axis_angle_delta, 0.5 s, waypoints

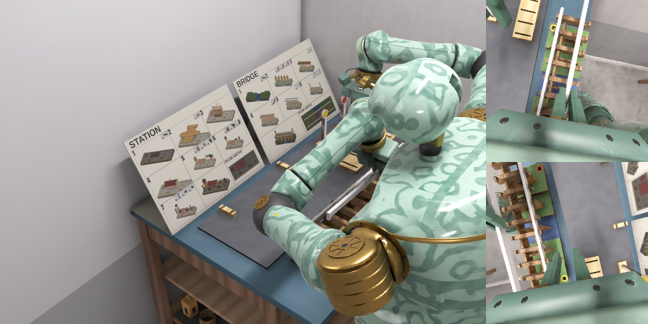R 420 -326 232, 1 28 -96, 100 -3 0, 23. L 291 -225 208, -1 -42 -91, -100 4 -1, 7. Base. Camera -203 788 1037, 55 -59 -59, -75 -66 -5

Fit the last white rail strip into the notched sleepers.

right position: 0.0 0.0 0.0
left position: -2.0 -0.6 -3.9; rotation: 0.20 0.94 0.27 0.6; gripper: 0.7
base: 0.0 0.1 0.0
